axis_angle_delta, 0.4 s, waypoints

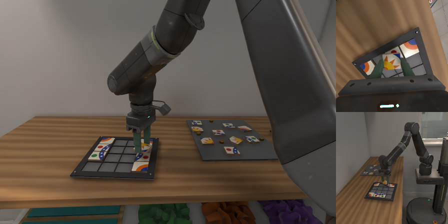R 488 319 63, 0 -1 -100, -89 45 -1, 47. Base. Camera -71 276 387, 94 -7 -34, -6 -100 3

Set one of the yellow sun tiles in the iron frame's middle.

position: -0.6 5.1 -1.5; rotation: 0.01 0.01 1.00 17.1; gripper: 3.8
base: 0.0 0.0 0.0
